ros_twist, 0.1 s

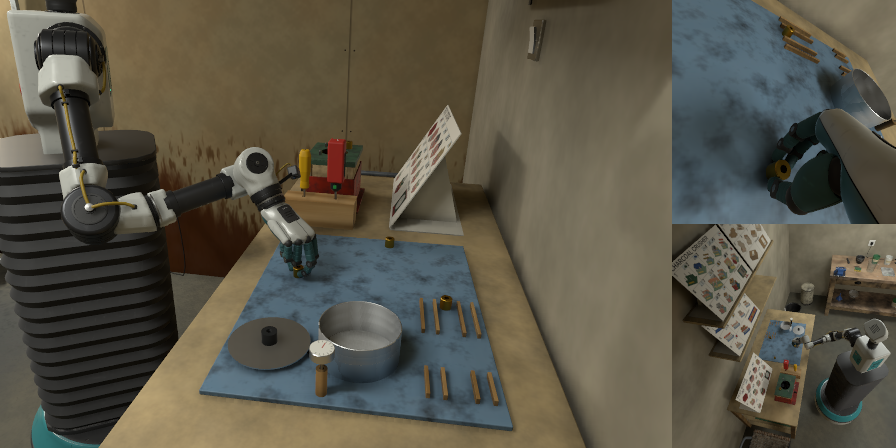R 405 -480 29, 0 -1 -100, 52 -85 0, 15, tips 15 33 124, 24 63 125, 6 63 125, -10 40 64, -21 39 58. Base. Camera 150 -1307 505, 35 85 -40, 93 -36 3

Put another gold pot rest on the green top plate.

twist: {linear: {x: 0.000, y: 0.000, z: 0.000}, angular: {x: 0.00, y: 0.00, z: 0.00}}
gripper: {position: 0.000}
thumb: {thumb_x: 0.000, thumb_y: 0.000, thumb_z: 0.000}
index: {index_x: 0.000, index_y: 0.000, index_z: 0.000}
middle: {middle_x: 0.000, middle_y: 0.000, middle_z: 0.000}
ring: {ring_x: 0.000, ring_y: 0.000, ring_z: -0.016}
little: {little_x: 0.000, little_y: 0.006, little_z: -0.017}
cmd_vel: {linear: {x: 0.000, y: 0.000}, angular: {z: 0.00}}
